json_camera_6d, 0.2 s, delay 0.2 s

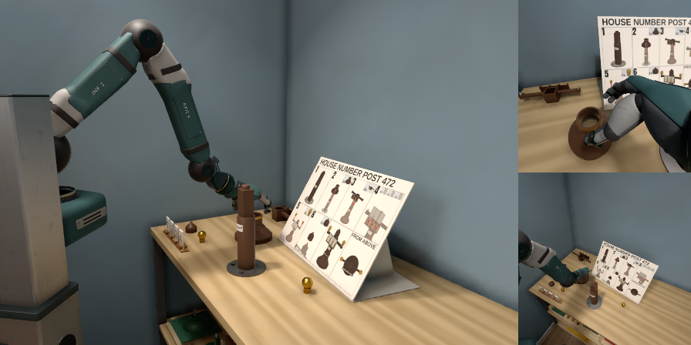R -26 110 1224, 8 63 77, 99 2 -12, 82, tips 15 -1 124, 21 95 125, 4 95 125. Base. Camera 1278, 0 -98 -19
{"arm": {"position": [-0.026, 0.110, 1.224], "rotation": [0.094, -0.778, 0.622, 0.992, 0.021, -0.124], "gripper": 0.082, "thumb": [0.015, -0.001, 0.124], "index": [0.021, 0.095, 0.125], "middle": [0.004, 0.095, 0.125]}, "base": [0.000, 0.000, 0.000]}

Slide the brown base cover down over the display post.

{"arm": {"position": [-0.025, 0.119, 1.233], "rotation": [0.091, -0.778, 0.622, 0.993, 0.021, -0.119], "gripper": 0.082, "thumb": [0.015, -0.002, 0.124], "index": [0.021, 0.095, 0.125], "middle": [0.004, 0.095, 0.125]}, "base": [0.000, 0.000, 0.000]}
